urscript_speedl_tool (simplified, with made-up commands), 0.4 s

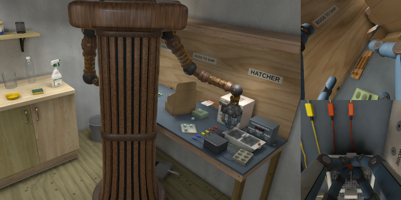R 612 939 1630, 0 100 0, 100 0 -9, 9, tips 0 -14 178, 14 0 178, 1 15 179, -15 0 179. L 3 815 2201, 100 0 -6, -6 -1 -100, 109, tips 0 65 179, 110 0 179, 0 -64 179, -129 0 171. Base. Camera 1858, 1 42 91, 100 -3 0

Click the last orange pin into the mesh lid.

right: speedl(in_tool([0.006, -0.001, 0.003, 0.00, 0.00, 0.00]), a=5)
right: rq_move(255)
right: set_thumb([0.000, 0.000, 0.000])
right: set_index([0.000, 0.000, 0.000])
right: set_middle([0.000, 0.000, 0.000])
right: set_ring([0.000, 0.000, 0.000])
left: speedl(in_tool([0.000, 0.000, 0.000, 0.00, 0.00, 0.00]), a=5)
left: rq_move(112)
left: set_thumb([0.000, 0.000, 0.000])
left: set_index([0.000, 0.000, 0.000])
left: set_middle([0.000, 0.000, 0.000])
left: set_ring([0.000, 0.000, 0.000])
set_base([0.000, 0.000, 0.000])
